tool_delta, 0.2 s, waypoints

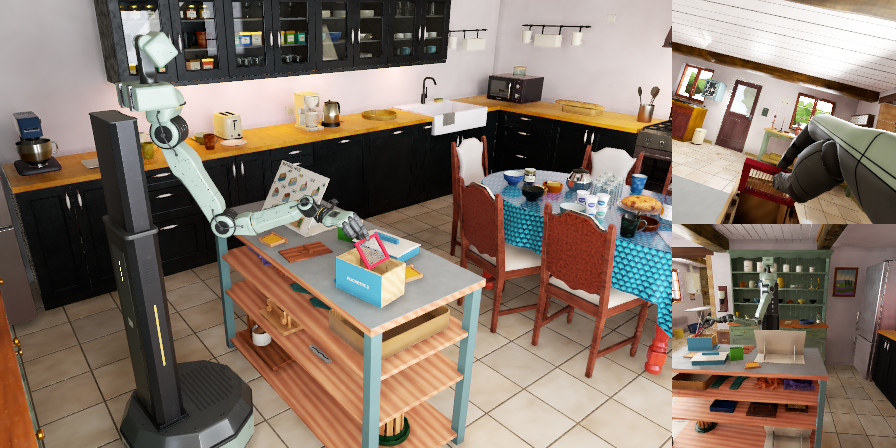R 100 790 1751, 66 71 -25, 39 -61 -69, 0, tips 20 46 148, 22 68 150, 8 54 76, -14 52 67. Base. Camera 1007, 0 39 92, 100 1 0

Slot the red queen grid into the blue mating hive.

R499501500500498500501t504516494i502484494m500500500r500500500 B500500500
